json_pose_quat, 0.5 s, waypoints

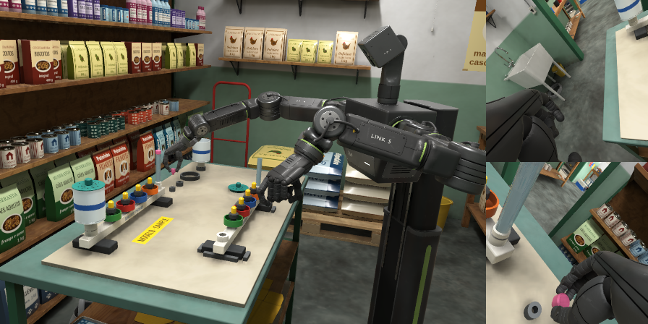R 705 -379 101, 0 -1 -100, 96 -27 0, 13, tips 13 24 104, 19 49 105, 5 50 105, -8 35 48, -18 34 43. L 534 411 261, -1 -1 -100, -98 -20 1, 28, tips 13 -11 90, 13 -68 92, 5 -37 62, -9 -34 55, -18 -33 50. Base. Camera 817 1215 598, -23 -93 -28, -97 22 5
{"right": {"position": [0.705, -0.379, 0.101], "rotation": [0.002, 0.796, 0.605, -0.003], "gripper": 0.013, "thumb": [0.013, 0.024, 0.104], "index": [0.019, 0.049, 0.105], "middle": [0.005, 0.050, 0.105], "ring": [-0.008, 0.035, 0.048], "little": [-0.018, 0.034, 0.043]}, "left": {"position": [0.534, 0.411, 0.261], "rotation": [0.006, 0.773, -0.634, 0.000], "gripper": 0.028, "thumb": [0.013, -0.011, 0.090], "index": [0.013, -0.068, 0.092], "middle": [0.005, -0.037, 0.062], "ring": [-0.009, -0.034, 0.055], "little": [-0.018, -0.033, 0.050]}, "base": [0.000, 0.000, 0.000]}

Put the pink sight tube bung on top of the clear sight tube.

{"right": {"position": [0.702, -0.385, 0.101], "rotation": [0.001, 0.797, 0.605, 0.001], "gripper": 0.001, "thumb": [0.013, 0.035, 0.101], "index": [0.019, 0.045, 0.103], "middle": [0.005, 0.045, 0.102], "ring": [-0.008, 0.036, 0.047], "little": [-0.018, 0.035, 0.043]}, "left": {"position": [0.530, 0.403, 0.265], "rotation": [0.002, 0.773, -0.634, -0.001], "gripper": 0.029, "thumb": [0.012, -0.011, 0.090], "little": [-0.018, -0.033, 0.049]}, "base": [-0.020, -0.033, -0.003]}
